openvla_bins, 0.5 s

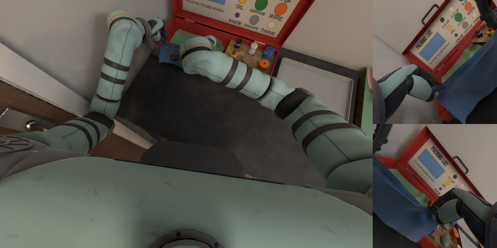R 77 -255 528, 14 3 99, 40 -92 -3, 0, tips 14 37 102, 17 46 105, 5 47 105. L -90 -326 553, 14 3 99, -39 92 3, 0, tips 14 -33 103, 18 -44 105, 5 -42 104. Base. Head 8 66. Camera 548, -2 -30 -95

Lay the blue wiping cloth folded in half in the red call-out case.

139 103 149 118 124 129 0 128 128 128 128 128 128 128 128 128 139 103 149 119 124 130 0 128 128 128 128 128 128 128 128 128 128 128 128 128 128
